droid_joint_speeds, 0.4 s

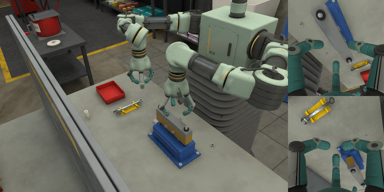R joints 96 32 -83 109 -124 121 95, 459 -126 190, 0 0 -100, -50 87 0, 29, tips 0 -23 132, 20 11 133, -20 11 133. L joints 99 30 -87 110 -121 115 42, 459 109 192, 4 0 -100, 100 0 4, 60, tips 0 38 140, 34 -19 140, -33 -19 140. Torso joints 325. Base. Camera 893 621 777, -40 -69 -60, -83 55 -7

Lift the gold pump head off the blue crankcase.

[0.00, 0.00, 0.00, 0.00, 0.00, 0.00, 0.00, 0.79, 0.000, 0.000, 0.000, 0.000, 0.000, 0.000, 0.000, 0.000, 0.000, -0.24, 0.01, -0.08, 0.05, -0.17, -0.18, 0.12, 0.57, 0.000, 0.000, 0.000, 0.000, 0.000, 0.000, 0.000, 0.000, 0.000, 0.000, 0.000, 0.000, 0.000]
